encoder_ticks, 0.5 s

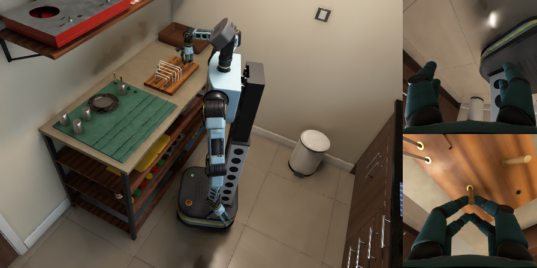R joints 99 113 -108 102 -97 80 -134, 280 -589 942, 1 -3 -100, 54 -84 3, 3, tips 18 -7 131, 19 12 131, -19 5 130, -19 -6 130. L joints -12 32 -76 42 -121 16 -22, -64 328 481, -31 -5 -95, 70 -68 -19, 112, tips 19 66 131, 19 -66 131, -19 -66 131, -19 66 131. Torso joints 747. Base. Camera 133 1258 2128, -1 -70 -72, -99 -8 10
3171,3338,818,3203,945,2956,528,3,18,-7,131,19,12,131,-19,5,130,-19,-6,130,1912,2416,1178,2528,667,2234,1802,112,19,66,131,19,-66,131,-19,-66,131,-19,66,131,747,0,0,2048

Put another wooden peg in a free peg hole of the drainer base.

3161,3331,796,3200,938,2925,536,0,18,4,126,19,-8,121,-19,-10,121,-19,10,121,1912,2416,1178,2528,666,2234,1802,112,19,66,131,19,-66,131,-19,-66,131,-19,66,131,747,0,0,2048
